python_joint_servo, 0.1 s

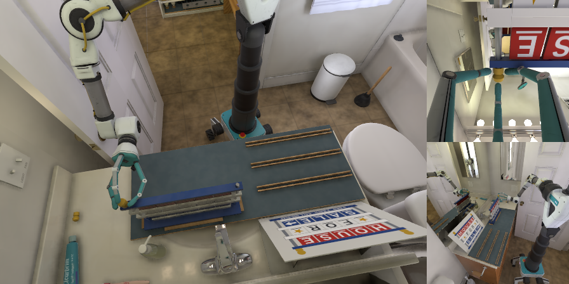R joints 56 89 -122 78 -76 -73 125, 472 -709 299, 95 -27 15, 16 85 50, 33, tips 0 -23 199, 19 12 199, -20 12 199. Torso joints 536. Base. Camera 737 -507 945, -45 16 -88, 42 90 -5
arm.servo_j([0.970, 1.550, -2.132, 1.357, -1.327, -1.283, 2.174])
arm.gripper.move(0.033)
arm.move_thumb(0.000, -0.023, 0.199)
arm.move_index(0.019, 0.012, 0.199)
arm.move_middle(-0.020, 0.012, 0.199)
torso.move(0.536)
base.move(0.000, 0.000, 0.000)

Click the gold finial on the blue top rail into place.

arm.servo_j([0.971, 1.552, -2.132, 1.360, -1.329, -1.282, 2.174])
arm.gripper.move(0.038)
arm.move_thumb(0.000, -0.025, 0.199)
arm.move_index(0.022, 0.013, 0.199)
arm.move_middle(-0.021, 0.013, 0.199)
